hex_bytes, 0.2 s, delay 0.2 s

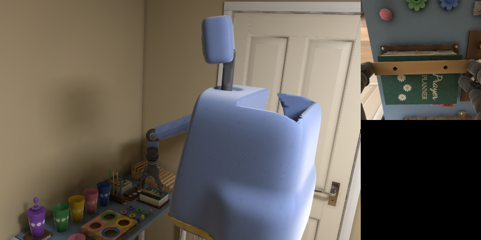R -130 949 1789, 0 100 -1, -82 0 57, 142, tips 0 -86 176, 15 81 177, -15 77 179. Base. Camera 1034, 2 26 97, 100 -6 0

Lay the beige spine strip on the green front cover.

80180083C800800800158800800800800800800800800800800800800
